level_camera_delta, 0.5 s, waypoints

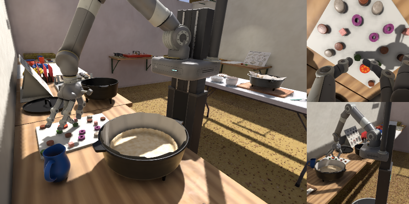R -362 379 750, 0 100 -2, -26 -2 -97, 28, tips 0 -27 176, 30 125 157, 0 24 178, -30 125 157. Base. Camera 439, 2 35 94, 100 -5 0

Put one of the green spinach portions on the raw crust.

R500526500500500500499t500501500i500500500m500500500r500500500
